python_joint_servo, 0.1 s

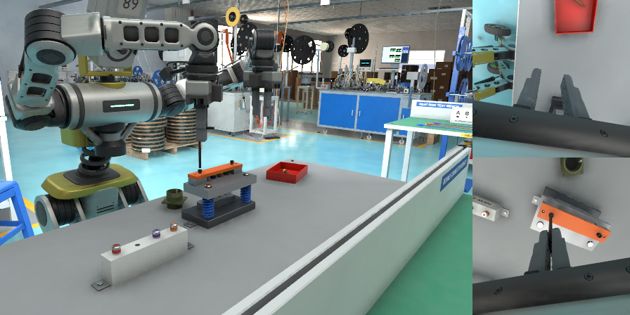R joints 123 11 -106 75 -57 91 24, 460 -19 1000, 0 0 -100, -59 81 0, 5. L joints 133 64 -106 105 -66 107 -48, 375 310 1021, 0 0 -100, 100 -1 0, 30. Torso joints 285. Base. Camera 1032 -566 1143, -63 74 -24, 75 66 2
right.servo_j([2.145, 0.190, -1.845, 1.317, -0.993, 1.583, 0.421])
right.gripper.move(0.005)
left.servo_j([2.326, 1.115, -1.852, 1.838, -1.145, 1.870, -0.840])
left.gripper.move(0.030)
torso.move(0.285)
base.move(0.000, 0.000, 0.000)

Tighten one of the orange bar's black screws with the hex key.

right.servo_j([2.099, 0.201, -1.774, 1.324, -1.053, 1.619, -0.079])
right.gripper.move(0.000)
left.servo_j([2.327, 1.115, -1.852, 1.837, -1.144, 1.870, -0.840])
